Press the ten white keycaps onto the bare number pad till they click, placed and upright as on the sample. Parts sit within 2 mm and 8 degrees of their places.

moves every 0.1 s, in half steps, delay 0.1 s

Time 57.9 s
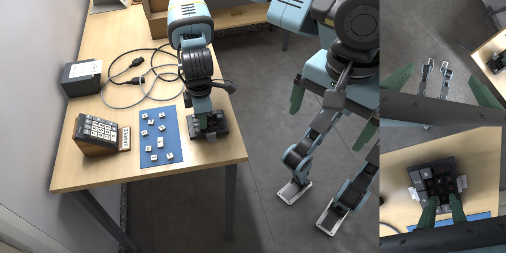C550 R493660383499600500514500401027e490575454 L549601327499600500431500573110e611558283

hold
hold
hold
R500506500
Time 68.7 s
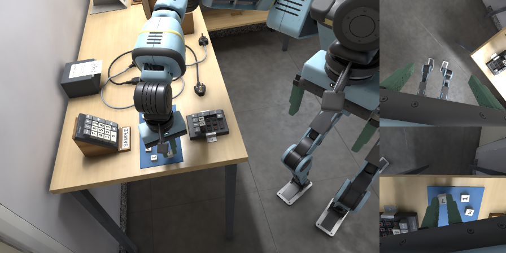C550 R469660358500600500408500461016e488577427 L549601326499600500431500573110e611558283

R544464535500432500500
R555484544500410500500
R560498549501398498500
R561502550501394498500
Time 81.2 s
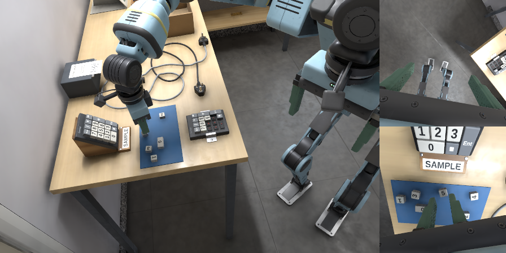C550 R448659380500600500456500590026e487578442 L549601326499600500431500573110e611558283

hold
hold
R502518501
R500534500
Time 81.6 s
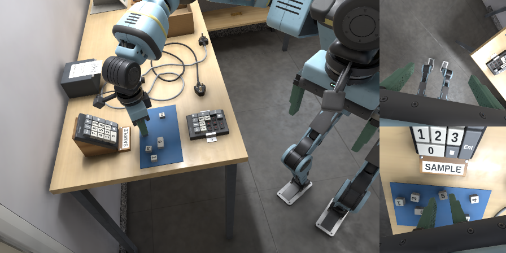C550 R447660380499600500456499590026e487578441 L549601326499600500431500573110e611558283

R500526500
hold
R500500500
hold
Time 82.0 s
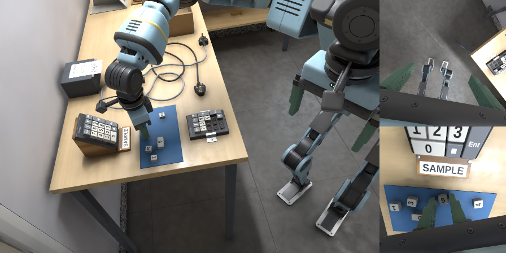C550 R447664380499600500456499590026e487580441 L549601326499600500431500573110e611558283

R499500502500500500474
hold
hold
hold
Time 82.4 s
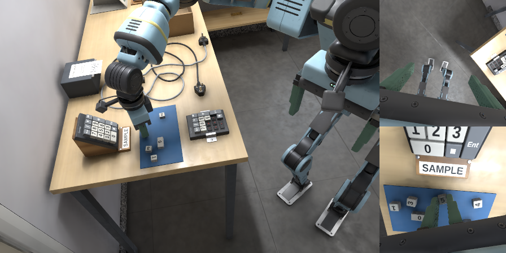C550 R447664380499600500456499590017e487580441 L549601326499600500431500573110e611558283

R503498499
R507480500
R518460501500502500500
R543450502501506498500
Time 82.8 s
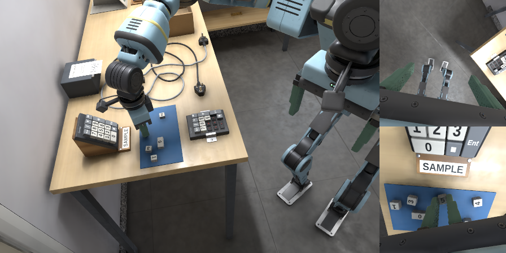C550 R448663380499600500456499590016e487579441 L549602326499600500431500573110e611558283

R573454506501512498500
R598472506500518500500e512478546
R614492506500524500500e512486544
R624502505501526498500e510488534
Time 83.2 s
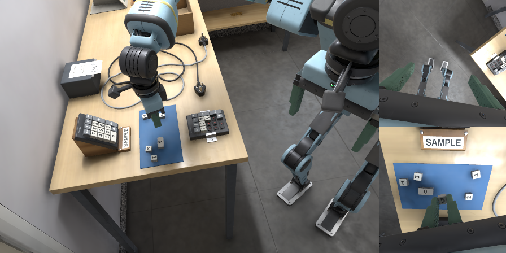C550 R465653381499600500466500594016e490573452 L549601326499600500431500573110e611558283

R623502507501524498500
R613506505501522498500
R596510505499518497500
R568512503501512498500
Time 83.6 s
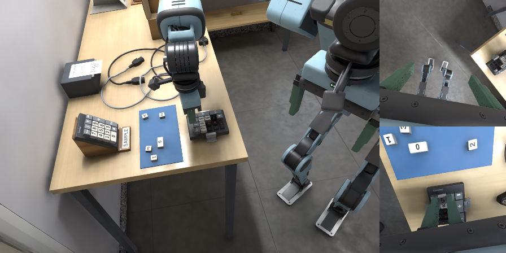C550 R487654382499600500481500598016e491570455 L549601326499600500431500573110e611558283

R538510502
R516506500
R504502500
hold
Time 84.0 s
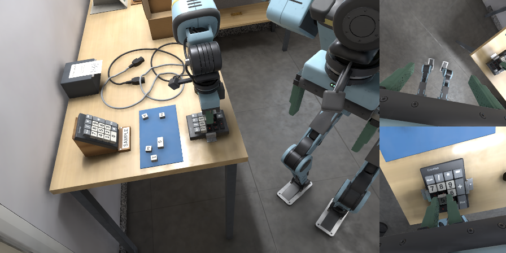C550 R498656383500600500486500599016e491569454 L549601326499600500431500573110e611558283

hold
R498510499
R497518501
R496516502
R495512504
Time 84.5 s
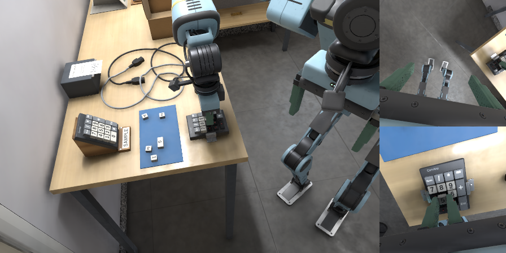C550 R497658383500600500486500599016e491570453 L549601326499600500431500573110e611558283

R496508502
R499506502
R500504500
hold
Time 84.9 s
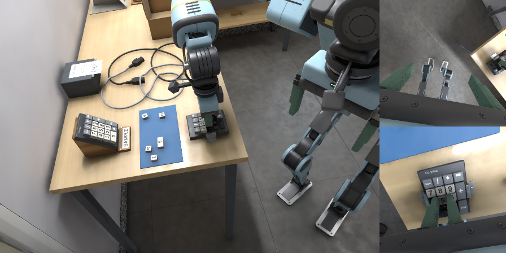C550 R497660383500600500486500599016e491571453 L549601326499600500431500573110e611558283

hold
R500500500499500502510
hold
R500500500498500499500
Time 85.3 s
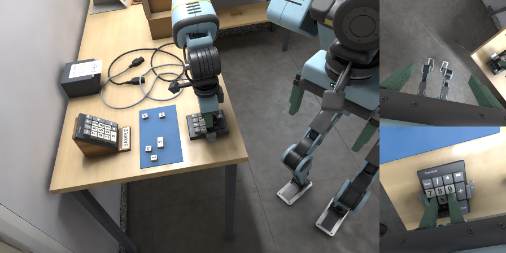C550 R497660383499600500486500599026e491571453 L549601326499600500431500573110e611558283

hold
R499498497
R501494494
R503490490
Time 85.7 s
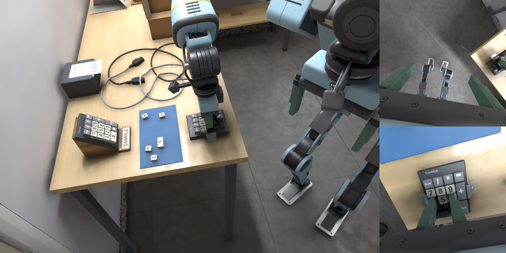C550 R497659383500600499486501599026e491571453 L549601326499600500431500573110e611558283

R505492484
R505500480
R505510484
R501518494
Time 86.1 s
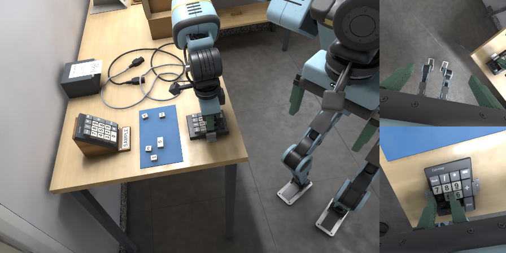C550 R498659380500600499486501599026e491570450 L549601326499600500431500573110e611558283

R500522500
R499528502
R499528502
R498528503
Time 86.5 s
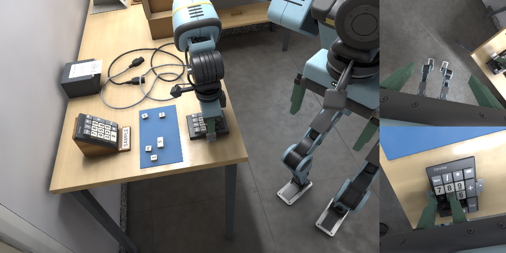C550 R498660379499600499486500599027e490570448 L549601327499600500431500573110e611558283

hold
hold
R499504502e498510511
R495482504498496499500
R479470509498480499500
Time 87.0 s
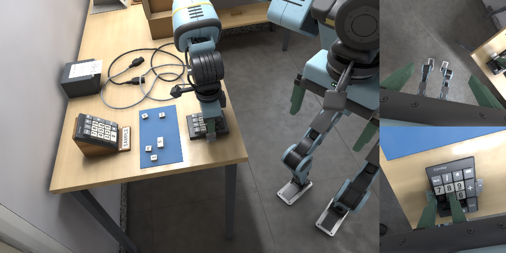C550 R498660379500600500486499599026e490570448 L549602326499600500431500573110e611558283

R461468515498458499500
R441482521498436499500
R427494527500422500500
R421502528500416500500
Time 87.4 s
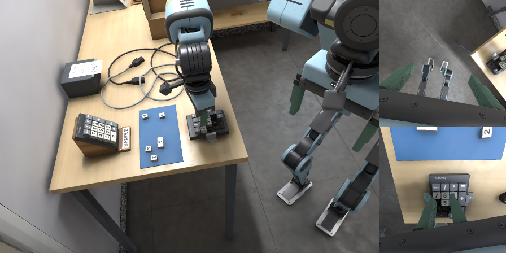C550 R490655382500600499458500591026e491571454 L549601326499600500431500573110e611558283

R421502528500414500500
R421500528500414500500
R421498528500414500500
R421500528499414502500
